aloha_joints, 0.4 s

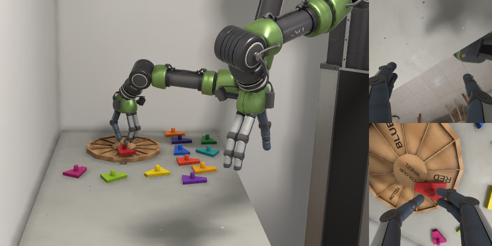R joints 64 3 91 -21 -59 -144, 255 -657 67, 2 -1 -100, 8 100 -1, 24, tips 0 -21 146, 12 20 147, -12 20 146. L joints -16 75 2 11 -115 17, 683 29 276, 0 0 -100, -100 0 0, 126, tips 0 75 145, 12 -74 147, -12 -74 147. Torso joints 756. Base. Camera 1763 577 680, -80 -53 -28, -56 83 3
[-0.277, 1.302, 0.043, 0.196, -2.014, 0.300, 1.00, 0.000, 0.075, 0.145, 0.012, -0.074, 0.147, -0.012, -0.074, 0.147, 1.125, 0.052, 1.586, -0.370, -1.024, -2.515, 0.19, 0.000, -0.021, 0.146, 0.012, 0.020, 0.147, -0.012, 0.020, 0.146, 0.756, 0.000, 0.000, 0.000]

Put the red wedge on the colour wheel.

[-0.277, 1.302, 0.042, 0.196, -2.013, 0.300, 1.00, 0.000, 0.075, 0.145, 0.012, -0.074, 0.147, -0.012, -0.074, 0.147, 1.124, 0.057, 1.514, -0.387, -0.962, -2.485, 0.11, 0.000, -0.016, 0.146, 0.012, 0.015, 0.147, -0.012, 0.015, 0.146, 0.756, 0.000, 0.000, 0.000]
